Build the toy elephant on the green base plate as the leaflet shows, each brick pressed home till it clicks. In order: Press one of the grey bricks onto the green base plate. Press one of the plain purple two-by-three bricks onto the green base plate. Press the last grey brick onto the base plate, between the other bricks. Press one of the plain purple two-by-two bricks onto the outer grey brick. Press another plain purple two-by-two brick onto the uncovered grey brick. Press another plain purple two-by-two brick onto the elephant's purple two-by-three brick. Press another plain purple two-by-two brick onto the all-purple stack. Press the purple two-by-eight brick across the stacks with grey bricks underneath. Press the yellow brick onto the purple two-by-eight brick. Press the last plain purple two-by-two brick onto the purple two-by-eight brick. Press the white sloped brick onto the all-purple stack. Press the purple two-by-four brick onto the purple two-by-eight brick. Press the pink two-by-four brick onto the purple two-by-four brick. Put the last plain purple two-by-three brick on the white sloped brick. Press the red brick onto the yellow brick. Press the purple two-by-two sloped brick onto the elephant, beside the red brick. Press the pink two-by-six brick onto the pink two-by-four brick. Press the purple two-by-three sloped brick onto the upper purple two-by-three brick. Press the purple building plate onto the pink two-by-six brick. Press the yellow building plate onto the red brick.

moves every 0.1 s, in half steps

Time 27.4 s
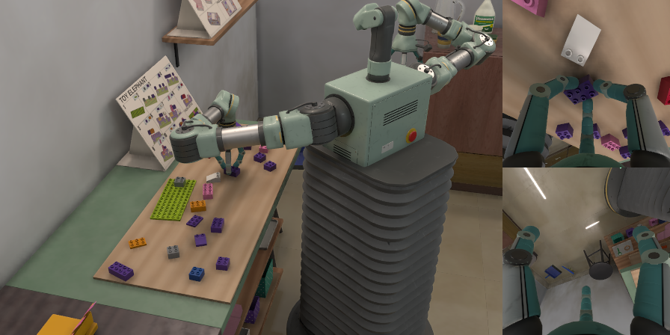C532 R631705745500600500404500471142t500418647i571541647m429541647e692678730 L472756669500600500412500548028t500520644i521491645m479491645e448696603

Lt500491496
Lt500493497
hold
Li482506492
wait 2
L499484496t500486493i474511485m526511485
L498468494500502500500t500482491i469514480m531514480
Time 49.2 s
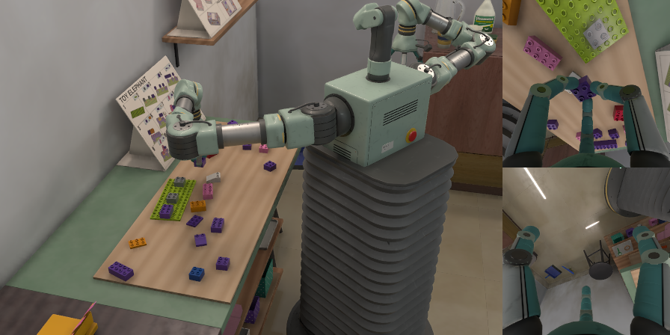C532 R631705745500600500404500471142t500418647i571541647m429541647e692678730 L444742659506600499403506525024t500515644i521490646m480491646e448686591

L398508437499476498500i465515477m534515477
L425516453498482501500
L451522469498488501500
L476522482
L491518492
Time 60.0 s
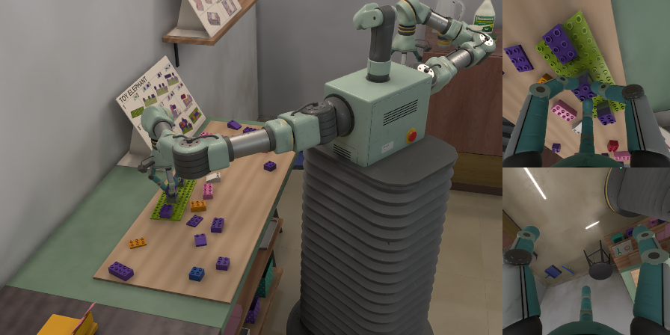C532 R631705745500600500404500471142t500418647i571541647m429541647e692678730 L427748627506600499401506514025t500517643i521491645m480491645e455685565

L502500499499500498500
L502504499
L502508499
L502510499
hold
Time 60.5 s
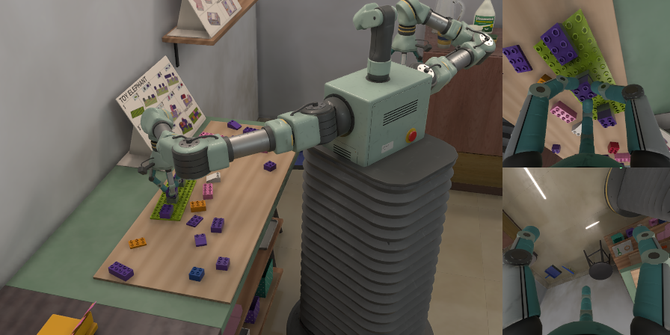C532 R631705745500600500404500471142t500418647i571541647m429541647e692678730 L427750627507600499401507514025t500517643i521491645m480491645e455686565

L500502500
L499500498
L501500496t500485492i467512479m533512479
L501502496
L503506497
L502512499499500498500
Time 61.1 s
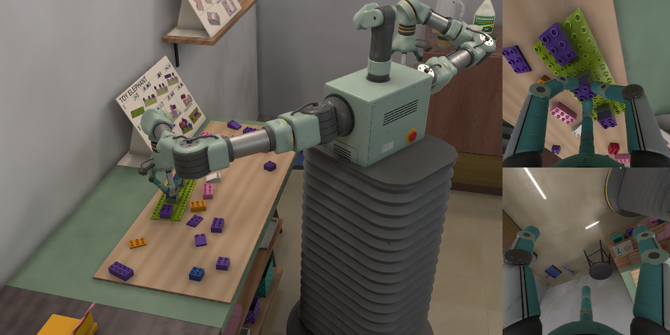C532 R631705745500600500404500471142t500418647i571541647m429541647e692678730 L427750627507600499401507515025t500517643i521491645m480491645e455686565

L502518499
L502520499
L501516498
Lt500486493i467511480
hold
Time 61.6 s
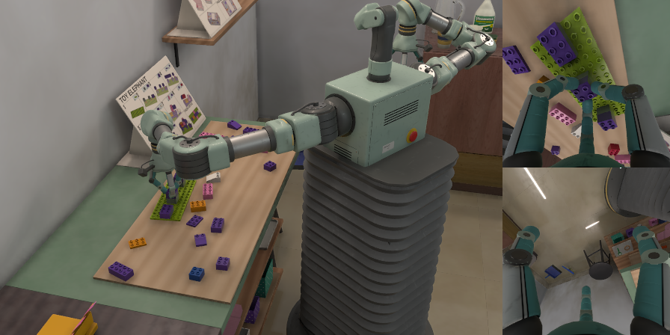C532 R631705745500600500404500471142t500418647i571541647m429541647e692678731 L427751627507600499401507514025t500516643i521491644m480491645e455686565

hold
L501506498t500489495i474509486m525511486
L501498498t500496499i490503497m510503497
L501496498t500501500i501500500m500499500
Lt500502500i501499500m499499500
Lt500503500i502499500m498499500
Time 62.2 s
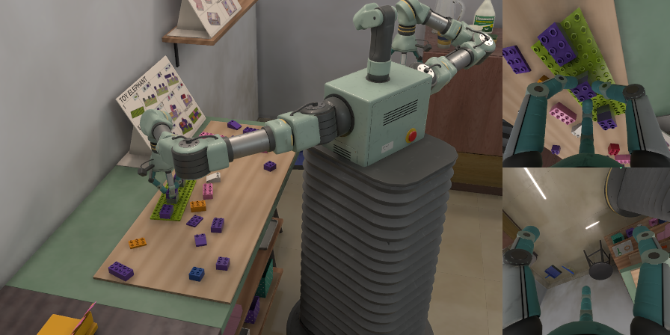C532 R631705745500600500404500471142t500418647i571541647m429541647e692678731 L427751627508600499401508515030t500518643i523490645m478490645e455686566

Lt500503500
Li501499500m499499500
L502496499t500504500i502498500m498498500
L502482499t500508502i504496501m495495501
L507466504502502501500t500509503i504496501m495495501
L530450518502506501500t500508503i503496501
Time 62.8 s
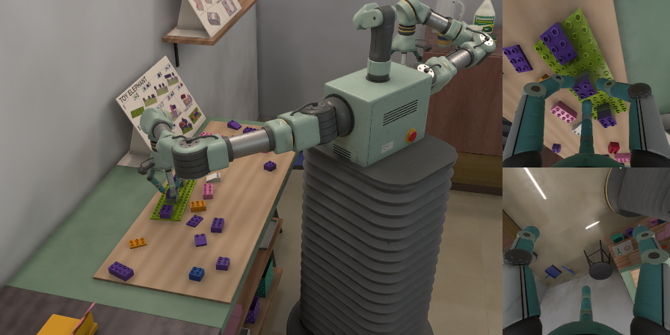C532 R631705745500600500404500471142t500418647i571541647m429541647e692678730 L427748627508600499401508515042t500527645i527486646m473486646e455686565

L561446536501512502500
L594454557501520502500t500503500
L617464571501524502500t500502500
L630476580501526504500m500499500
L635484583501528504500
